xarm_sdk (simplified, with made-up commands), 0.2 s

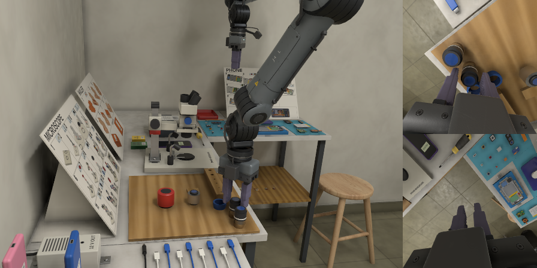R 300 -300 335, 0 0 -100, 0 -100 0, 17. L 114 340 56, 0 0 -100, 97 -25 0, 43. Base. Camera -65 1187 515, 30 -90 -31, -94 -33 5
right.set_servo_cartesian([300.0, -299.8, 335.2, 179.7, -0.1, -0.2])
right.set_gripper_position(158)
left.set_servo_cartesian([113.8, 340.1, 55.5, 180.0, 0.1, 75.5])
left.set_gripper_position(385)
base.move(0.0, 0.0, 0.0)

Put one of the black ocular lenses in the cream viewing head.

right.set_servo_cartesian([300.0, -299.6, 335.3, 179.8, -0.1, -0.2])
left.set_servo_cartesian([113.9, 340.6, 47.2, 180.0, 0.1, 75.5])
base.move(0.1, -0.1, 0.0)
